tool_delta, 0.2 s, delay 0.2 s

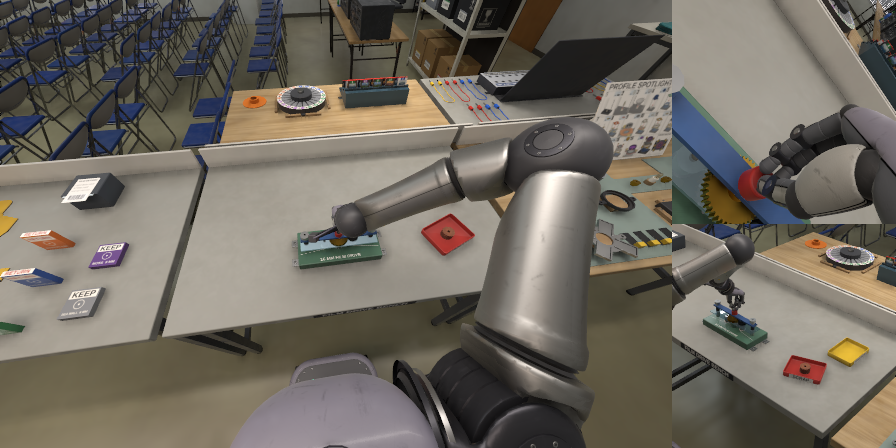R 7 538 361, -1 100 1, -14 -1 99, 0, tips 13 34 104, 20 45 104, 5 46 104, -8 34 56. Base. Head -8 55. Camera 1452, 0 82 58, 100 0 0

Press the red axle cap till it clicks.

R499499498501500500507t500496501i501504502m501503502r500500500 B500500500 E500499
